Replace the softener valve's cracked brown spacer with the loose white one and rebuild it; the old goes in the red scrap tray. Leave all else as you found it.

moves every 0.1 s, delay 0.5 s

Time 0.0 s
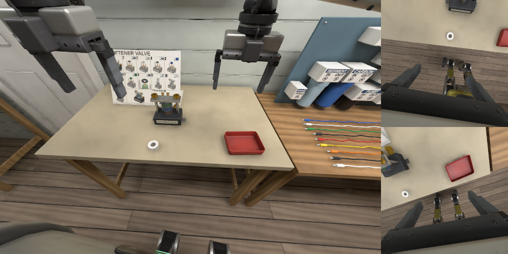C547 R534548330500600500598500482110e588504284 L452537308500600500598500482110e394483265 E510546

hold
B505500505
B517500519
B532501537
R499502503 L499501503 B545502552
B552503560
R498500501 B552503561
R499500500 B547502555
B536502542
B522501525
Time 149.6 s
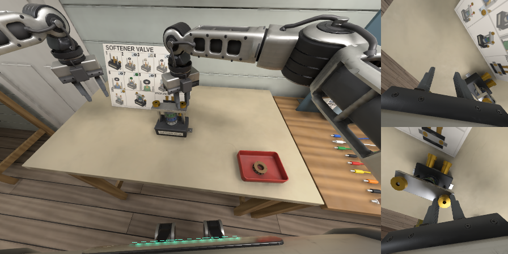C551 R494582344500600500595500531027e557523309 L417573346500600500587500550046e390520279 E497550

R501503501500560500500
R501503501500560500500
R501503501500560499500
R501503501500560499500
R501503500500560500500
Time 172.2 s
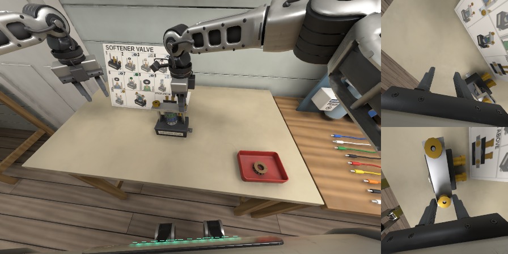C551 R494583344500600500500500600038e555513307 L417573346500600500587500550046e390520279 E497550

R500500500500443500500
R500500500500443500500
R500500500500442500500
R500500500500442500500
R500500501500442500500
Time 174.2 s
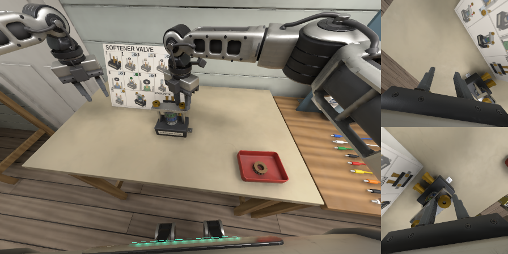C551 R494583344500600500589500455038e557523309 L417573346500600500587500550046e390520279 E497550

R501500500500503500500
R501500500500514500500
R501500500500529500500
R501500500500544500500e499496500
R500500500500554500500
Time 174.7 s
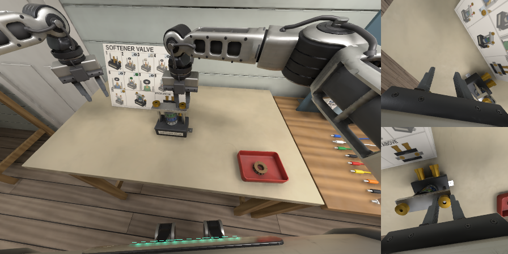C551 R494583344500600500600500490027e557523309 L417573346500600500587500550046e390520279 E497550

R500500500500559500500
R500500500500560500500
R500500500500559500500
R500500500500559500500
R500500500500559500500e499493499
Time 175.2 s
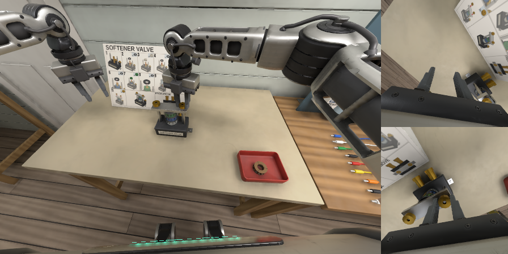C551 R494583344500600500582500443027e557522309 L417573346500600500587500550046e390520279 E497550

R500500500500559500500
R500500500500560500500
R500500500500560500500
R500500501500559500500
R500500501500559500500
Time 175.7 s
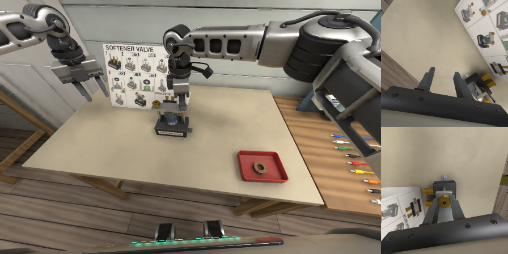C551 R494583344500600500484500401027e557520309 L417573346500600500587500550046e390520279 E497550

R500500501500559500500
R500500501500558500500
R501500501500549500500
R501500501500537500500
R501500501500521500500
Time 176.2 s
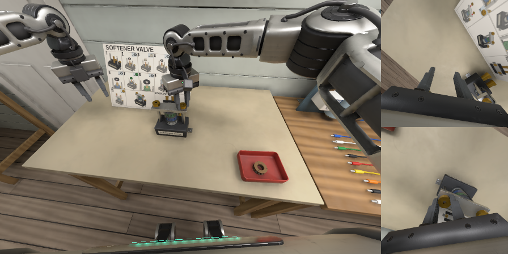C551 R494583343500600500404500471027e556518308 L417573346500600500587500550046e390520279 E497550

hold
hold
R501500501500502500519
hold
hold
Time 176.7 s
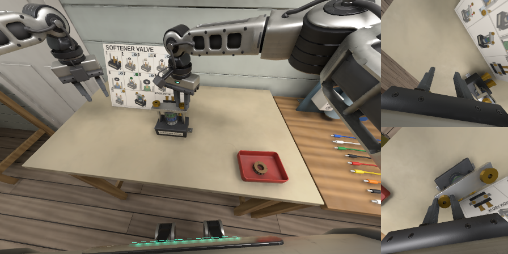C551 R494583343500600500416500554027e556517308 L417573346500600500587500550046e390520279 E497550

hold
R499499499
R500491499
R501482499
R509479496e509484497
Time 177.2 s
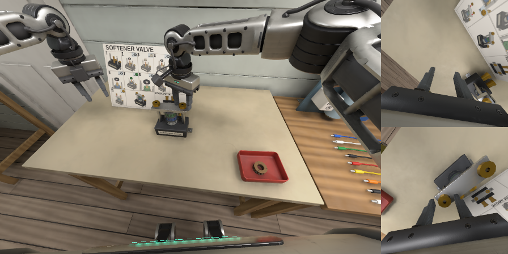C551 R494583344500600500417500556046e556517308 L417573346500600500587500550046e390520279 E497550

R519480492
R536484486
R549489480
R555492477
R552493478500500499500
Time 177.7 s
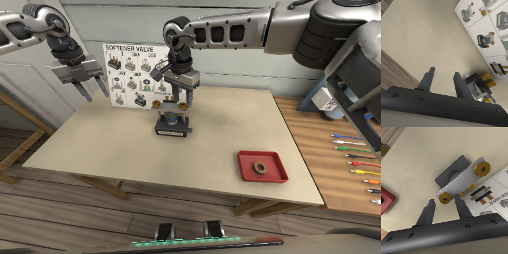C551 R496577343500600500418500557046e558513307 L417573346500600500587500550046e390520279 E497550

R540495483
R526496489
R513498495
hold
hold
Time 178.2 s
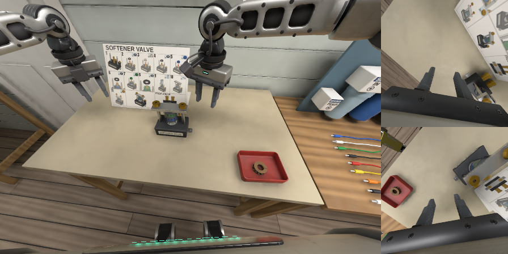C551 R520571333500600501418499557046e584507300 L417573346500600500587500550046e390520279 E497550

hold
hold
hold
hold
hold
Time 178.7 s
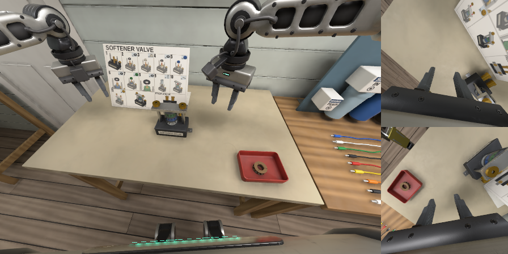C551 R527570329500600500418500557046e591506297 L417573346500600500587500550046e390520279 E497550

hold
hold
hold
hold
hold
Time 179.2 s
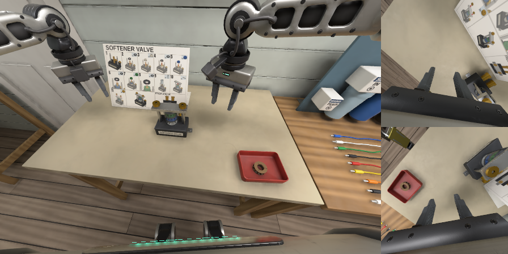C551 R527570330500600500418500557046e591506297 L417573346500600500587500550046e390520279 E497550

hold
hold
hold
hold
hold
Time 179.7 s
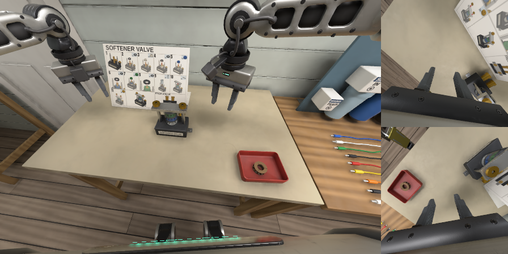C551 R527570330500600500418500557046e591506297 L417573346500600500587500550046e390520279 E497550

done
